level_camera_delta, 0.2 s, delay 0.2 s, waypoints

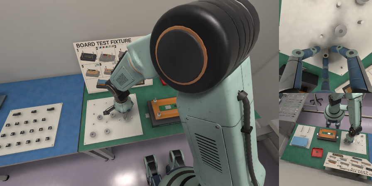R -82 619 289, 1 100 -1, -17 1 99, 33, tips 0 -25 146, 22 12 146, -21 12 146. Base. Head -10 56. Camera 643, 0 83 56, 100 0 0

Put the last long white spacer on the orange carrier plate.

R500500500500500500476t500513500i490494500m510494500 B499500500
